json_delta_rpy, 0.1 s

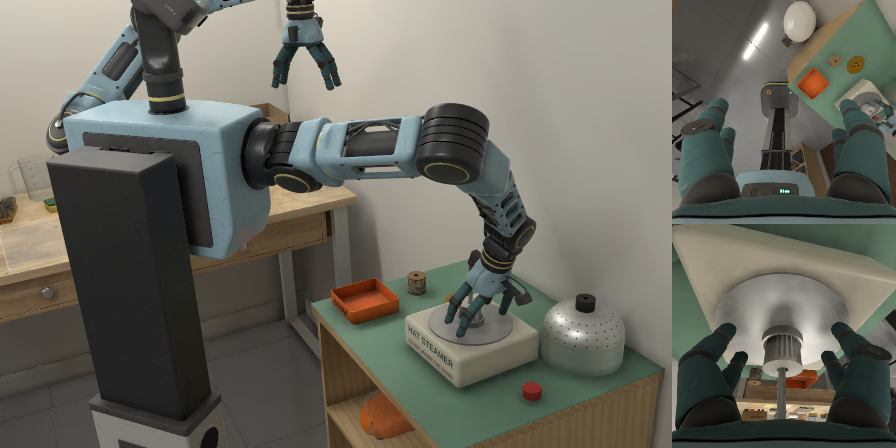R 282 -478 100, 17 30 -94, -88 48 -1, 99, tips 19 -58 131, 19 58 131, -19 53 133, -19 -52 133. L 473 -46 496, 0 0 -100, 0 -100 0, 112, tips 19 66 131, 19 -66 131, -19 -66 131, -19 66 131. Base. Camera -893 -774 813, 82 41 -39, 42 -91 -6

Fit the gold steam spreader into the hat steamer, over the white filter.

{"right": {"position": {"x": -0.1, "y": 0.0, "z": 10.1}, "grip": 0.69, "middle": {"middle_x": 0.0, "middle_y": 1.2, "middle_z": 0.0}, "ring": {"ring_x": 0.0, "ring_y": -1.6, "ring_z": 0.1}}}
